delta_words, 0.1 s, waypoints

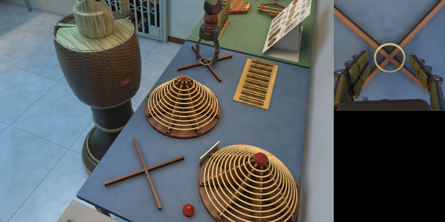R 206 786 1114, 0 100 -1, -91 1 41, 81. Base. Camera 825, 0 73 68, 100 0 0

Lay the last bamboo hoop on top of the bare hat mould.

R down 2 tipaway 0
